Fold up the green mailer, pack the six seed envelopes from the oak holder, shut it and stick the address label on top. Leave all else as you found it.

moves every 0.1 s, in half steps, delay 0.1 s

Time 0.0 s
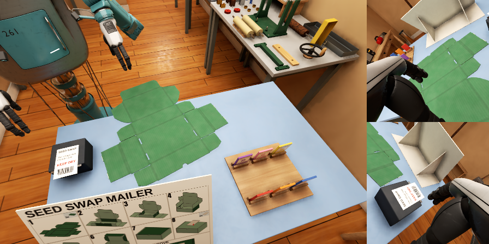C555 R363614338500600500560500420096t515488623i521606624m504606625e294614355 L431607405500600500440500580096t515512623i521394624m504394625e432610474

hold
B501503499
B504509498
B507518496
B511527494
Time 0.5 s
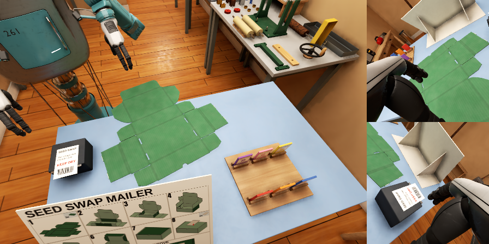C555 R366614338500600500560500420096t515488623i521606624m504606625e297614357 L435607406500600500441500580096t515512623i521394624m504394625e436610475

B515535492
B518543491
B520549490
B522554488
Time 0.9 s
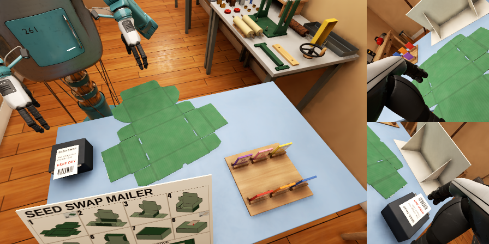C555 R382614342500600500557500418096t515488623i521606624m504606625e314614362 L453607407500600500443500582096t515512623i521394624m504394625e456610476

B524557487
B525560487
B526561487
B526561486
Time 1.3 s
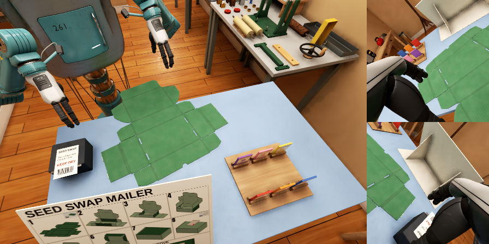C555 R406614347500600500554500416096t515488623i521606624m504606625e338614370 L479607409500600500446500584096t515512623i521394624m504394625e485610478

B525560486
B523558487
B522554488
B520548490
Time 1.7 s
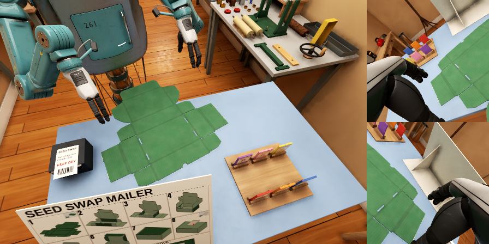C555 R429614350500600500550500414096t515488623i521606624m504606625e362614376 L505607410500600500450500586096t515512623i521394624m504394625e513610478

B518542491
B515535492
B511527494
B507518496
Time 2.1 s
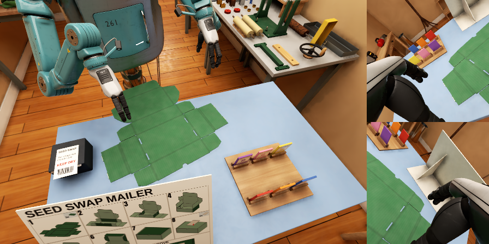C555 R444614352500600500548500412096t515488623i521606624m504606625e377614379 L521608409500600500452500588096t515512623i521394624m504394625e531610477

B504509498
hold
hold
hold
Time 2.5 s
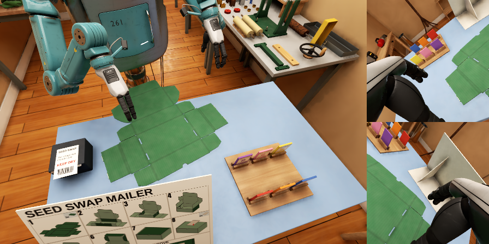C555 R445614352500600500548500412096t515488623i521606624m504606625e380614379 L523607409500600500452500588096t515512623i521394624m504394625e533610477

hold
hold
hold
hold
R500504500 L500504500
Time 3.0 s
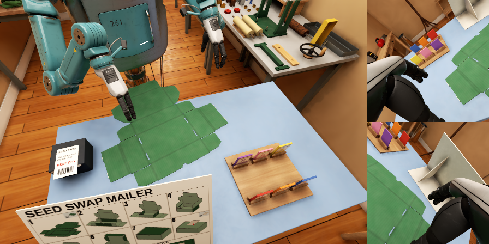C555 R445614352500600500548500412096t515488623i521606624m504606625e380614379 L523607409500600500452500588096t515512623i521394624m504394625e533610477

R500518500e508524507 L501518497e506514499
R500538500e516548511 L503540497503500501500e510532498
R502552499e516562511 L504560494503500503500e506546499
R501554497e508558507 L506570493503500503500e500552504
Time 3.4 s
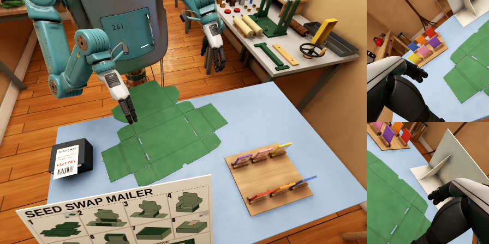C555 R446621352500600500548500412096t515488623i521606624m504606625e381622381 L523615408499600501452498588096t515512623i521394624m504394625e534616478

R500550500500500500500e496546491 L502568495505500502500e499552503
R500544500e486532473 L503558497e501548497
R500540500e482526464 L502552495503500503500e502546495
R500530500e490524463 L502542495e506542489
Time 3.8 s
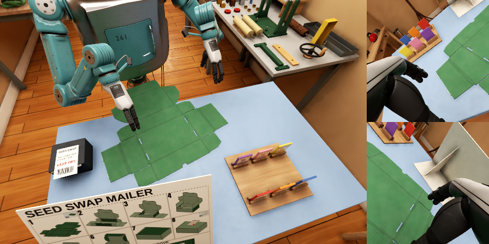C555 R446631352500600500548500412096t515488623i521606624m504606625e379630377 L524629407498600505452495588096t515512623i521394624m504394625e534626478

R498514501e498516470 L501522497e508530483
Re500506485 L500506500
hold
hold
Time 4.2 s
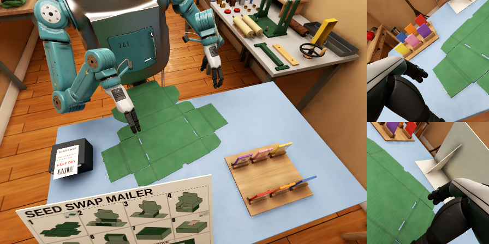C555 R445633352500600500548500412096t515488623i521606624m504606625e379632373 L524631407497600505452495588096t515512623i521394624m504394625e535630476

R500502500500500500500
hold
Li499500500m500504500
Li498500500m500524497
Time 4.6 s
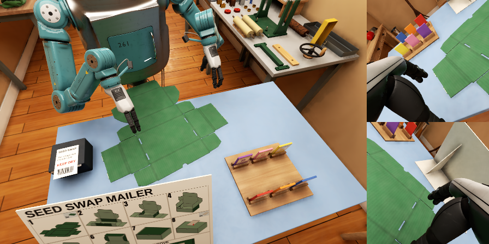C555 R445633352500600500548500412096t515488623i521606624m504606625e379632373 L524632407497600505452494588096t515512623i521394624m504394625e535630476

Li496500500m501551480
Li495500500m502555456
Lm501535456
Lm501513473
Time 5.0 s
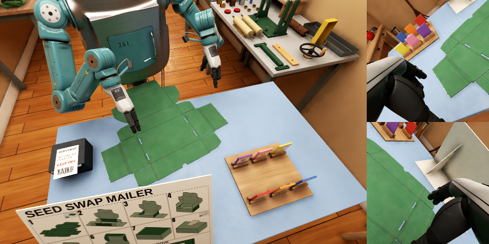C555 R445633352500600500548500412096t515488623i521606624m504606625e379632373 L524632407497600505452494588073t515512623i516395624m505454586e535630476

hold
Lm501501495
R502500499500498500500 L501502497t500499501i500502501
R513512501500480500500 L495510459i500503501m500500497e515484474
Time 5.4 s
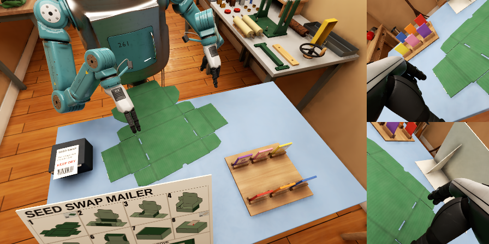C555 R446633352500600500548500413096t515488623i521606624m504606625e379632373 L524632407497600505452494588071t515512623i515397625m506456575e535630476

R527524501500454500500t500501500i500499500m500498500 L486522410503500501500t500492502i500509502m500500497e528466441
R534534502500440500500t500503501i500498501m500499500 L483532383t500495501i500503500m500500499e513472417
R534534502500438500500t500501500 L483534378t500493501i500504500e486490410
R535534504500438500500t500501500m500498500 L483532378i500502499m500500501
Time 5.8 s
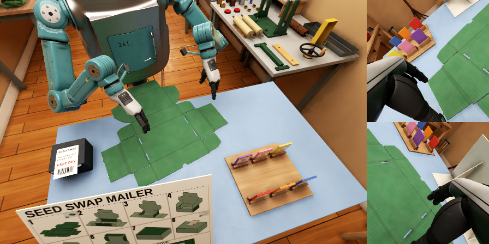C555 R452639352499600500578501437096t515490624i521604625m504605625e374632373 L521638385497600507452492587062t515506624i516403626m506457573e537626460

R537532503501436497500t500504501i500496501 L482532377500500500500t500496500i500504500
R537534503501436497500i500495501m500495500 L482532377t500493499i500504500
R536534501501436497500t500506501i500497501m500499500 L482532377t500494498i500506497
R536536501499438498500t500502500m500499500 L482532377498498501500t500492494i500510489
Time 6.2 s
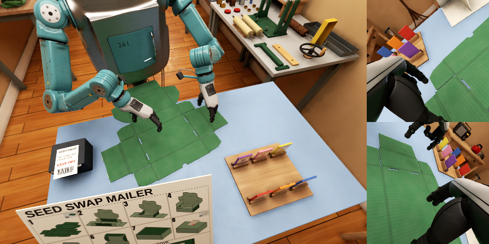C555 R460646353500600500598500479091t515494625i521600626m504601625e373629370 L517644360496600508452491587050t515498624i516409625m506456574e528623441

R537542503500440500500t500502500i500499500m500499500 L480532377t500494494i500506493
R527548501500456500500t500507501i500495500m500496500 L482532381t500492488i500507487
R513554501501476497500t500499500i500500499m500498500 L483530385t500494490i500504492
R505542502501490497500 L484542411t500495491i500504492
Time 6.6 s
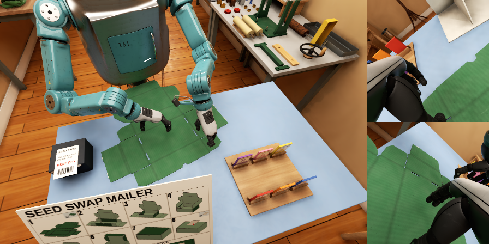C555 R465656353500600500599500511084t515499625i521596626m504599625e377629369 L514651334496599509451490587035t516488613i516420611m506456574e515614422

R501520502 L488560444498500501500t500497496i500501500e459470462
L497554473t500495498i500504500m500500499e478484481
L500526489497500499500t500498498i500501499m499500500
Lt499499501i500502499m500500499
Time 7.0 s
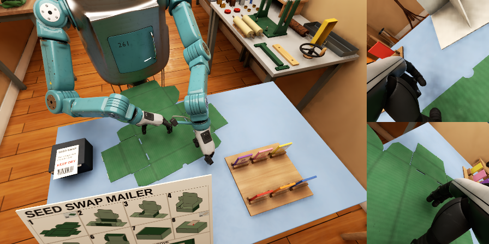C555 R466659354500600500599500512089t515495625i521599625m504599625e377629370 L512660327496600509451490587029t516483609i516423609m506456574e509610417

L498502501t500495499i501505497m500500497
Lt500500499i500500499m501500500
Lt501501498i500498499m500500501
R498510501 Lm500500502
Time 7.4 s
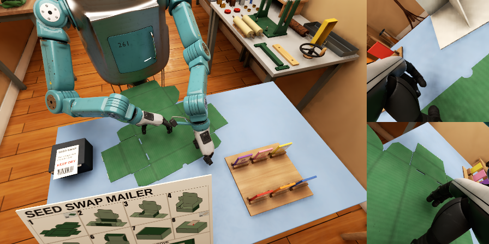C555 R466659353500600500599500512089t515495625i521599625m504599625e377629370 L512660327496600508451491587027t516482608i516424607m507457573e509610417

R496526500
R496534500 Li500499500
R498530501
R498524501
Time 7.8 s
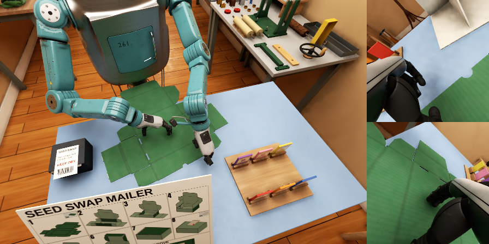C555 R465663353502600500599498512090t515494624i521599625m504598625e375630371 L512660327496600508451491587030t516484607i516422607m506456574e509610417

R496524502
hold
Rm500503501
R496524500t500502500
hold
Rm499504501
R501524502m499504502
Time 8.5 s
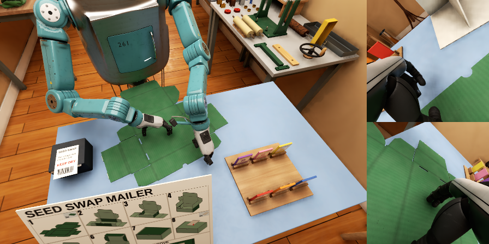C555 R465663353502600499599498512090t515493624i521599625m505598624e376630371 L512660327496600508451491587030t516484607i516422607m506456574e509610417

R511524504t500503501
R524524509m499505502
R534524513t500505501m499509501
R537524514t500506501m499514501
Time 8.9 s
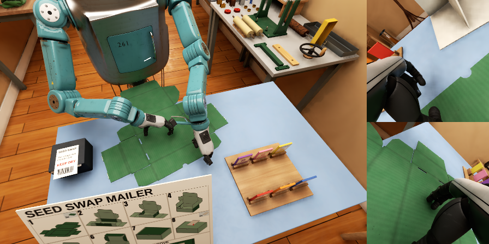C555 R470663354503600499599497512089t515491623i521599625m504590625e379631372 L512660327496600508451491587030t516484607i516422607m506456574e509610417

R534524513t501507502m500516501
R523524512t501508502m500518501
R510524508m500518500
Rt501508502m500518500
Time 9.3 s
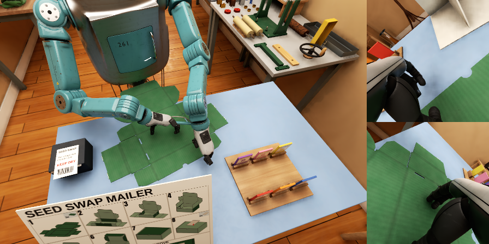C555 R474663356503600499599497512090t514492624i521599625m504596625e383631372 L512660327496600508451491587030t516484607i516422607m506456574e509610417

R502524505m500516499
Rt502509502
R489524500t502507502i500499500m500505500 L489508494
R469522494t502510502i500496501m501495501 L467518491e489490490
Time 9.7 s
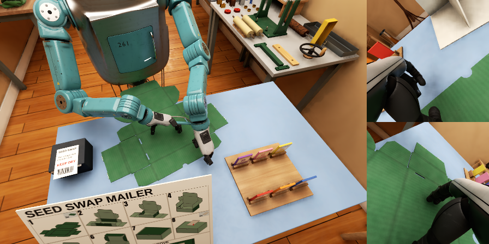C555 R474663356502600499599498512096t514493624i521599625m504609625e384631372 L511661327496600508451491587030t516484607i516422607m506456574e509610417

R453522488t502514502i500492501m501490501 L453522488e485486487
R443524486t501515502i500489502m500488501 L451524489e481488487
R453530488t500507500i500492501 L463524490500502500500e481492491
R471538493t498477497i500508499m500499500 L482524495e489498496
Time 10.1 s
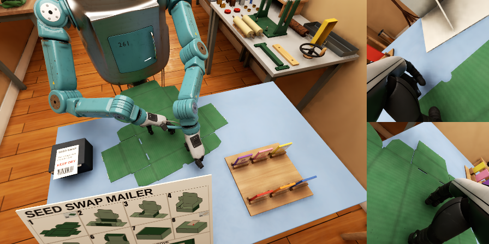C555 R466662354500600499599500512057t517521627i521589627m504598626e377630371 L502666325496600508452491587030t516484607i516422607m506456574e505608414

R485540496t497466496 L495518502e503504503
Rt497460494 L495512509e516508511
R483540497t496457492 L491506515e521510513
Rt497467491 L488506518e522510514
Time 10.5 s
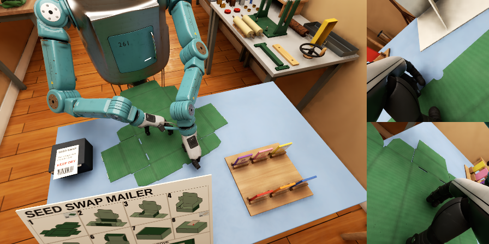C555 R466663353501600499599499512096t515489623i521600625m505601624e376630371 L500667327496600507452492587030t516484607i516422607m506456574e507609415

Rt498484494 L493506514e516508511
Rt499495498i500498500 Le507504506
Rt499498499m499495503 Li500506500
Rt500501500 Li501507500
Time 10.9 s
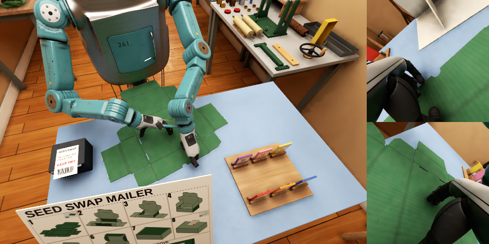C555 R465664353505600499599495512096t514479620i521600625m505603624e374631372 L499667328496600507452492587032t516484607i516417607m506456574e509609416

R494528501500500511500t500504501m498494503 L498506505i501508500
Rt500508503m498494503 L499502503500500500500i501509500
Rt500510503m498493503 L499498503497500499500i500511500
Rt501511504i500499501 L497496503495498498500i501511499
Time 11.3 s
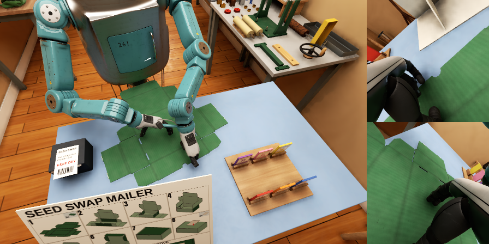C555 R466663353505600499599495513096t514481620i521599625m504602624e374631372 L499666328497600506452494588032t516484607i516417609m506456574e510610417

Rt501512503 L498492505494498496500i501512498
Rm498492504 L497490508490500493500i501512497
Rt501510502m498491504 L494484511488500492500i501513496
Rt500504501 L493480514483500492500
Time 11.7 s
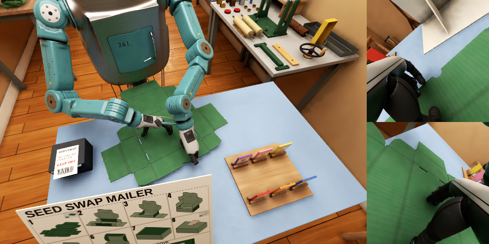C555 R466663354505600499599495513096t514488621i521599626m504601625e374631372 L499663329501600499452502588029t516484607i516424608m506456574e513612420

Rt500500499m498491502 L492476512480500489500i500504498
Rt500498499i500501499 L492480512482500488500i499495501
Rt500500499m499491502 L492482512482500488500i499493502
Rt500499499m499491502 L491486515482500490500
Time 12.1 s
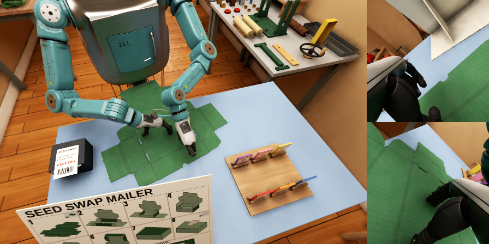C555 R466663354506600499599494513096t514488620i521599625m504600625e374631372 L497658332509598484453518586028t516484607i516425607m506456574e518616425

Rt501500500 L494492511488500492500
Rt503498500 L499498503i500499500
Rt502499500 L510512482511500504500
L522526457526500515500
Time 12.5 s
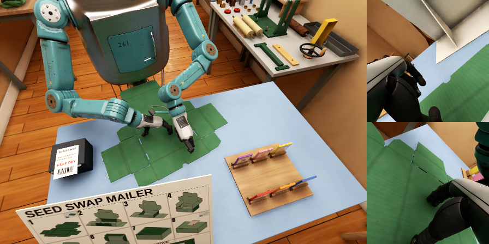C555 R466663354506600499599494513096t515487620i521599625m504600625e374631372 L497658332511598481453522586029t516484607i516423608m506456574e518616426

Rm499491502 L530536445536500521500
Rt500499500 L522540457535500519500e450444442
Rt500500501 L511540475529500516500e449448450
Rt499500500 L508526488516500511500e465468472
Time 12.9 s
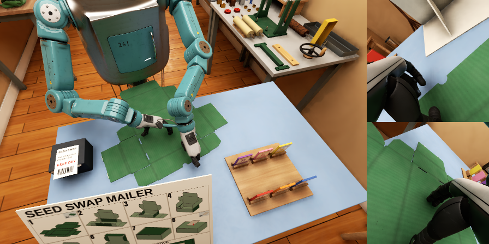C555 R466663354506600499599494513096t515487620i521599625m504600625e374631372 L501666325498600505452494587030t516484607i516422608m506456574e508606414

Rt500503500m499490502 Le487490491
hold
L499502498500500500500
Rt500500501
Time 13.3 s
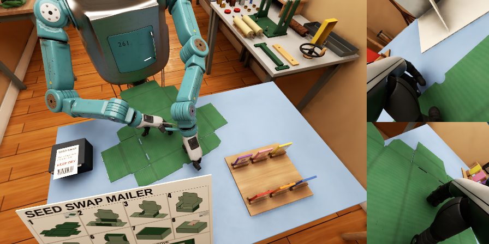C555 R466663354506600499599494513096t515488619i521599625m504600625e374631372 L502667324496600508452491587030t516484607i516422608m506456574e506605413

Rm498490502 L500506500
Rt500498500 L497510503500498500500
Rt501500500 L495508509e516504506
Rt501503500 L491508515e524502509
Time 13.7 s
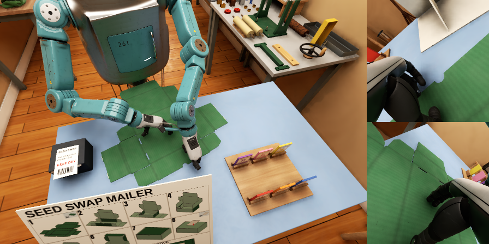C555 R466663354506600499599494513096t515487620i521599625m504600625e375631372 L501667325496600507451492587030t516484607i516422607m506456574e507605414

Rt501501500 L492506517
Rt501502500m499490502 L490506518
Rt503498500 L493508514i500501500
Rt502498500
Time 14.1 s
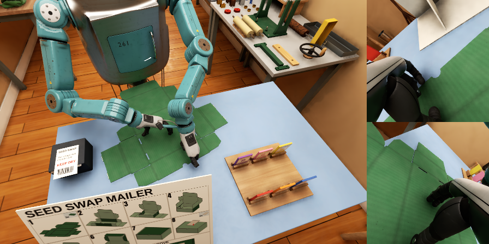C555 R466663354506600499599494513096t515488620i521599625m504600625e374631372 L499667328496600506451493587032t516484607i516417608m506456574e511606416

Rt501501500 Li500507500
Rt503500500
Rt502503500 Li500509499
Rt502498500m499489502 Li501510499
Rt502498500 L500510504i501511499
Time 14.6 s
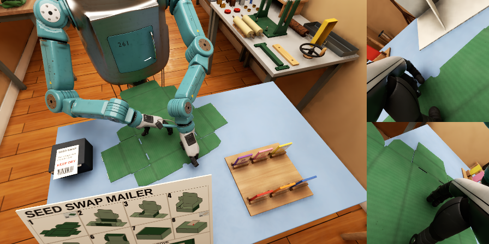C555 R466663354506600499599494513096t518487619i521599625m504600625e374631372 L499667328496600506452493587032t516484607i515417608m506456574e511606416

Rt499502500 L500504504505500502500i501512499
Rt499501500 L499500503508500503500i501513498
Rt501501500 L499498503509500505500i501513498
Rt501499500 L499494503511498506500i501513497
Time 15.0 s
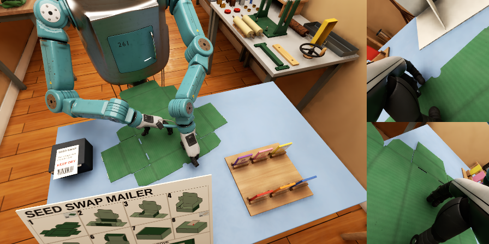C555 R466663354506600499599494513096t517487619i521599625m504599625e374631372 L500666328494599510452489587031t516484607i516419608m506456574e510605415

Rt499501500 L497492503514498507500i501513497e489476485
Rt501500501 L496490502515500509500i501513496e487470482
Rt500501501m498491503 L495488502512500508500e490476487
Rt501501501 L494486505509500505500e496482491
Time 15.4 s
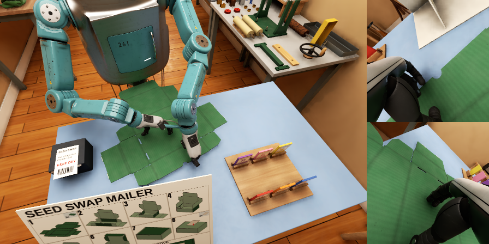C555 R466663354506600499599494513096t518486619i521599625m505598625e374631372 L500663328490598518452479585031t516484607i516420608m506456574e508599411

Rt500501500 L494492505506500504500i502513496e500490496
Rm497492502
Rt503500500
Li502513496
